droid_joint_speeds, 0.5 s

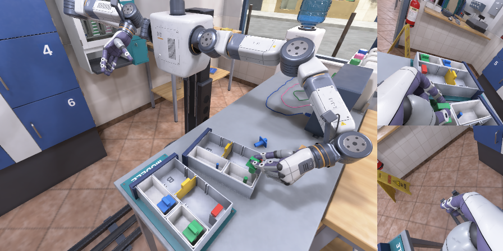R joints 113 23 -87 133 -114 90 3, 433 44 1171, 39 73 -56, 67 -64 -36, 96, tips 15 -12 123, 21 106 124, 4 106 125, -13 107 122, -28 104 102. L joints 30 95 -66 53 6 83 137, 373 620 1010, 5 -88 -48, -100 -6 0, 0, tips 16 -36 124, 16 -59 125, 7 -45 63, -10 -43 56, -22 -42 51. Torso joints 703. Base. Camera 767 709 1424, -58 -52 -62, -67 75 -1

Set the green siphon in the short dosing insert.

[0.00, 0.00, 0.00, 0.00, 0.00, 0.00, 0.00, 0.00, 0.000, 0.000, 0.000, 0.000, 0.000, 0.000, 0.000, 0.000, 0.000, 0.000, 0.000, 0.000, 0.000, 0.000, 0.000, -0.03, -0.03, -0.06, 0.04, 0.15, -0.11, -0.03, 1.00, 0.000, 0.000, 0.000, 0.000, 0.000, 0.000, 0.000, 0.000, 0.000, 0.000, 0.000, 0.000, 0.000, 0.000, 0.000, 0.000, 0.000, 0.000, 0.000]
